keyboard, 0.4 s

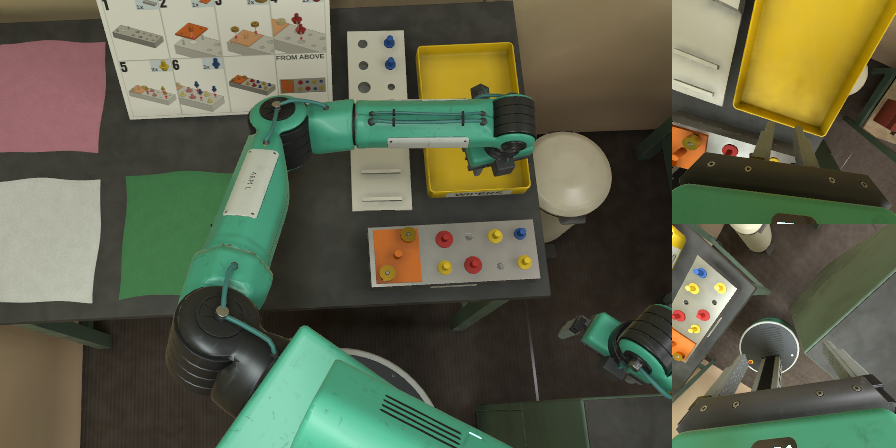R 413 1127 91, 0 100 0, 82 0 -57, 110. L 284 1257 447, 1 100 0, 97 -1 22, 28. Base. Camera 2221, 0 97 26, 100 0 0

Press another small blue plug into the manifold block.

L> a44 f2 w70 q2
